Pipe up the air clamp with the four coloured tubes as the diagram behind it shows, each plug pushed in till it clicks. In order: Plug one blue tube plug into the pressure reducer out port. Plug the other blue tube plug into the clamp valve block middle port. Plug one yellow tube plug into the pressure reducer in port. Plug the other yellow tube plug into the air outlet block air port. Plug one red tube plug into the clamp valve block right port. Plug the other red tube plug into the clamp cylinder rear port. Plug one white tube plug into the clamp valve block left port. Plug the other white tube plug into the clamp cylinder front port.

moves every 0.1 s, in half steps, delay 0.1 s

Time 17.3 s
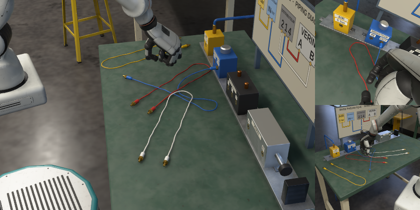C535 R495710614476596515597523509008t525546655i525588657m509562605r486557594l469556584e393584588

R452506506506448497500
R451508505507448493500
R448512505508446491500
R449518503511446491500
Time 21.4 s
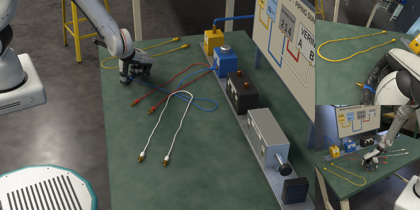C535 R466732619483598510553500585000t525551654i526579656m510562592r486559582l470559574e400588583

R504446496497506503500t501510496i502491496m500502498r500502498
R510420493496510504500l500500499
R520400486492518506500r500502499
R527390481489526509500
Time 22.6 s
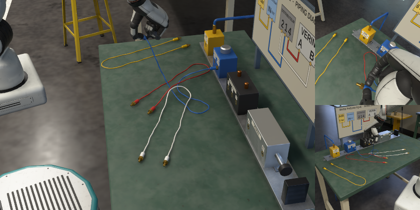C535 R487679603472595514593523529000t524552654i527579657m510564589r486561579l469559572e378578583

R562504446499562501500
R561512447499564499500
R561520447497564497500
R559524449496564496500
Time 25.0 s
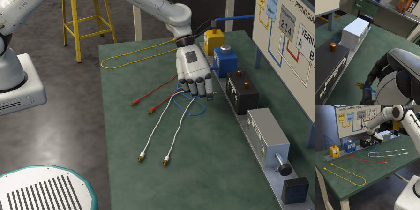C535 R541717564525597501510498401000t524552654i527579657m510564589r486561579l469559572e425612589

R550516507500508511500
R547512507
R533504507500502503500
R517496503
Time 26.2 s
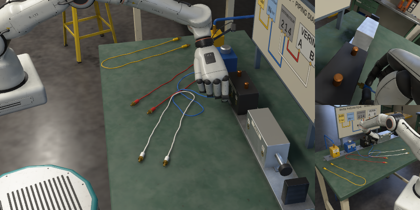C535 R552721566518598501511499401000t525552654i527579657m510564589r486561579l469559572e434627590

R508498500
R510498501
hold
hold
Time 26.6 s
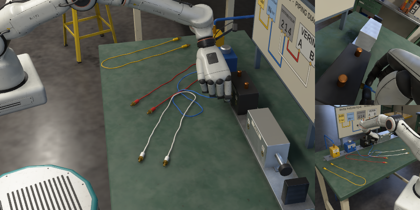C535 R554721566518598501511499401000t525552654i527579657m510564589r486561579l469559572e435629590

R501496501
hold
hold
Rt502511495i501489494
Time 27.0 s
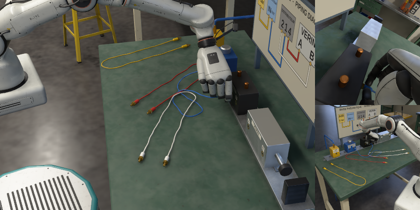C535 R555721566518598501511499401000t525552654i526579657m510564589r486561579l469559572e435630590

Rt503515493i502486492
R501496501
R504494501500502500500t503516493i503485492
R509494503
R511496506t504515493
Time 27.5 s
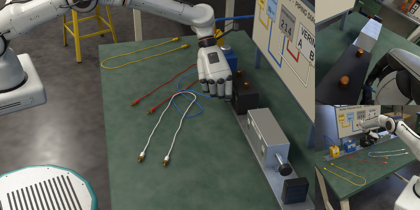C535 R555720566518598501510499401000t523553654i526579657m510564589r486561579l469559572e436631590

R514498506500500500500
R516496504
R514496506
R513496504
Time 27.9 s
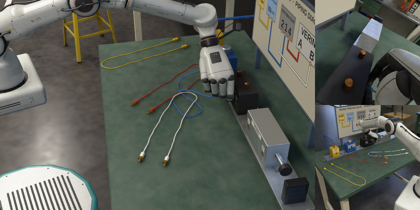C535 R557721567518598501510499400000t523553654i526579657m510564589r486561579l469559572e437634590

R511496503500500500500t504514493
hold
hold
hold
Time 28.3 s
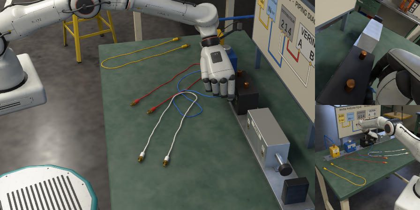C535 R557720567518598501509499400000t521553654i526579657m510564589r486561579l469559572e437636590

R503498503
R496498501500496500500
R492500500500494500500
R490500499
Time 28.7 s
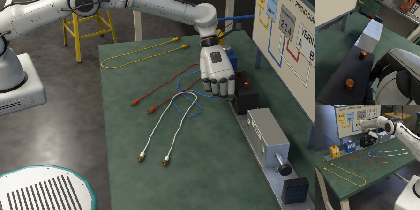C535 R557720567518598501511499401000t522553654i526578657m510564589r486561579l469559572e436632590

hold
R492500500
hold
hold
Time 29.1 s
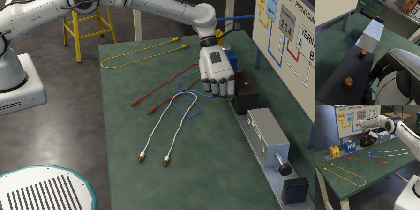C535 R557720567518598502512499401000t524553654i526578657m510564589r486561579l469559572e436631590

R494500500t501511495i502489494
R497500500t501504498i501496498
Rt500499500i500501500
hold
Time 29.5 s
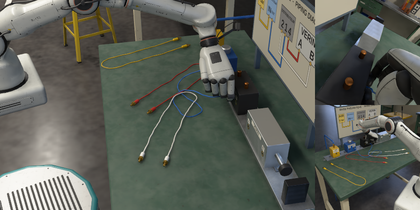C535 R557720567518598502512499401000t523552654i526579657m510564589r486561579l469559572e436632590

Rt500498500i499502500
R494496500t500498500i499502500
R490486499t500494501i499507500m500499502r500499502l500499502
R480470497t501493500i499509499m500499508
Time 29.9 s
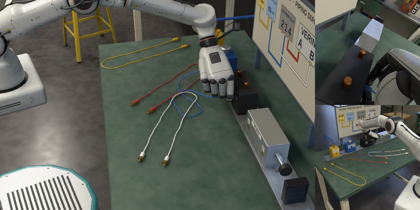C535 R556720567518598502512499401003t523548654i525583657m510564590r486561580l469559572e435630590

R459456493t501497500i500505500m500497510r500497508l501497507
R441450492i500501500m499499510r500498506l501498505
R446460492m499500507l502497505
R462476496499500501500m500500503r500500503l501498504
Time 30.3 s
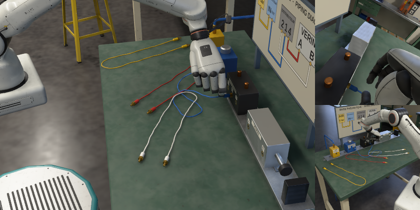C535 R546711565519598502512499401008t524545654i525588656m509561602r486558587l469556579e427615589

R480492497m500500503
Rr500500503l501500502
Rr500500503l501501502
Rr500500503
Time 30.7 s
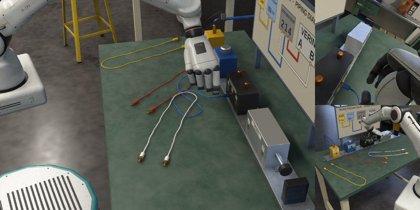C535 R544710565518598501512499401008t524545654i525588656m509561605r486558591l470554583e426613589

Rr500500503l500501502
Rr500499502 B501500500
B503499500
B505499500
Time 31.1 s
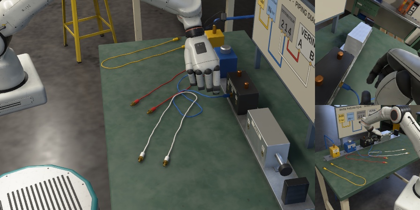C535 R544710565518598501512499401008t524545654i525588656m509561605r486557594l470555585e426613589

B506498500
B507498500
B509497500
B510497500
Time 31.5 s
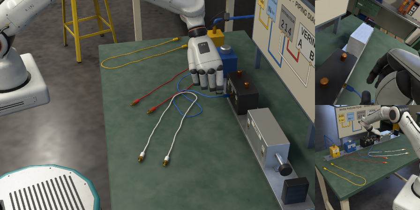C535 R547710565518598501512499401008t524545654i525588656m509561605r486557594l470555585e430613590

B509497500
B509498500
B509498500
B508498500
